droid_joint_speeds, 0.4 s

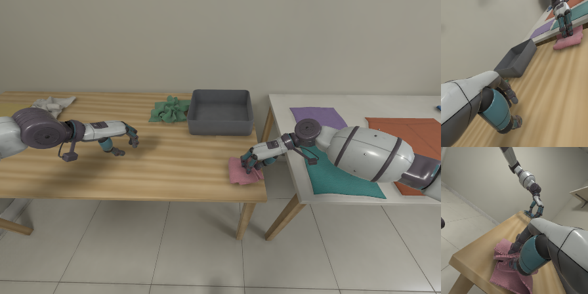R joints 80 57 -73 103 125 -52 -78, 596 -124 821, -3 37 -93, -11 92 37, 4, tips 19 43 153, 32 65 155, 6 70 154. L joints 114 83 -105 119 76 -30 -2, 637 364 905, 17 0 -98, -75 64 -13, 31, tips 22 -33 153, 30 -84 154, 6 -84 154. Torso joints 441. Base. Head 0 49. Camera 212 0 1394, 66 0 -75, 0 -100 0

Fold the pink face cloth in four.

[0.00, 0.01, 0.01, 0.00, 0.01, -0.01, -0.01, 0.65, -0.002, -0.042, 0.005, -0.004, 0.046, 0.000, 0.000, 0.046, 0.001, 0.00, 0.00, 0.00, 0.00, 0.00, 0.00, 0.00, 0.74, 0.000, 0.000, 0.000, 0.000, 0.000, 0.000, 0.000, 0.000, 0.000, 0.000, 0.000, 0.000, 0.000, 0.00, 0.00]
